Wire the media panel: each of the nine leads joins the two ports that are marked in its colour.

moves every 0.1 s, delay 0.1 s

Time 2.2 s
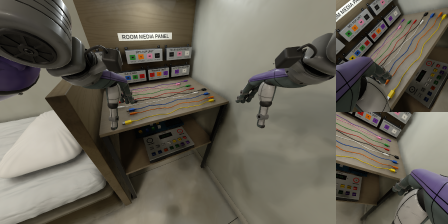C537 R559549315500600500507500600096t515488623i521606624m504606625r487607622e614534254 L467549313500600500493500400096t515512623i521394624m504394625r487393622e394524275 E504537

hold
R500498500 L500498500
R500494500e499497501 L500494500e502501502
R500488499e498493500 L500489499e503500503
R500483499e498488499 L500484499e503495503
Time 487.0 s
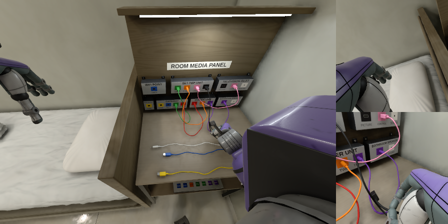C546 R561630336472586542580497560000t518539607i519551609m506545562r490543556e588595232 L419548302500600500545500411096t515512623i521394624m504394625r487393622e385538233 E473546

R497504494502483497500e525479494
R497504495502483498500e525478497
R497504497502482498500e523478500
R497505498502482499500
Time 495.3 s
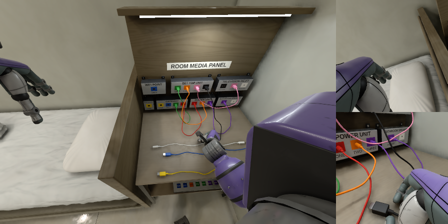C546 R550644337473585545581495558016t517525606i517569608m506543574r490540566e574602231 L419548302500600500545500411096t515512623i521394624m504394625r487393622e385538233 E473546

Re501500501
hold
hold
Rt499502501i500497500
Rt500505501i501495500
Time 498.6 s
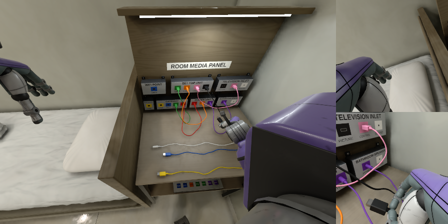C546 R579620348481583552592497538000t517537606i519553608m507545562r490543556e587597243 L419548302500600500545500411096t515512623i521394624m504394625r487393622e385538233 E473546

R516462537494518498500e494499567
R510462541493518497500e490493577
R505465544493516496500t501507497e487486577
R503469544493515496500t500506497e485480572
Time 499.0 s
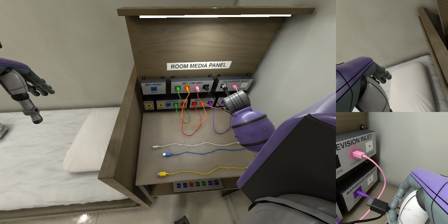C546 R584607361494588548598497518000t517537606i519553608m507545562r490543556e585596263 L419548302500600500545500411096t515512623i521394624m504394625r487393622e385538233 E473546

R502474540494512497500t501507497
R501480535496509498500t501508496i502492495
R499488528t501509495i502491494
R499494520t501510495i501490494
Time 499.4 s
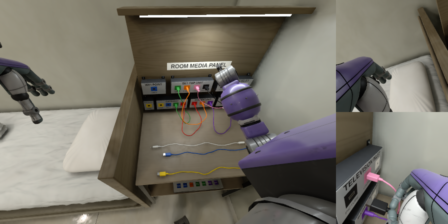C546 R585598377504591541600494502000t518538606i521551608m507545562r490543556e578588289 L419548302500600500545500411096t515512623i521394624m504394625r487393622e385538233 E473546

R499498511500500500500t501509496i500491495
hold
Rt501510495
hold
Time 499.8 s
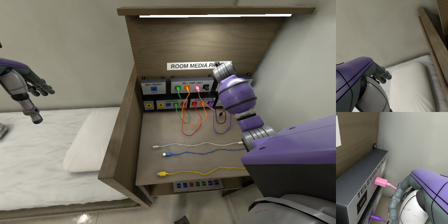C546 R585597381505591541600494502000t517539606i520550608m507545562r490543556e576585294 L419548302500600500545500411096t515512623i521394624m504394625r487393622e385538233 E473546

hold
R500500500t502511494
Rt502507497i501494496m500500498r500501499
Rt501503499i500499498
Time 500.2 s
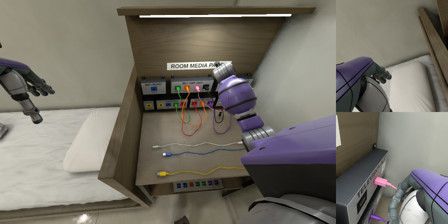C546 R585597381504591541600494502000t517540606i520550608m507545562r490544556e576585294 L419548302500600500545500411096t515512623i521394624m504394625r487393622e385538233 E473546

Rt501502499i500499499m500499501r500499501
Rm500499504r500498503
R500501495501501502500t500499499i500501499m500499505r500498504
R499503487503502504500t500494501i499508500m500500506r500498506
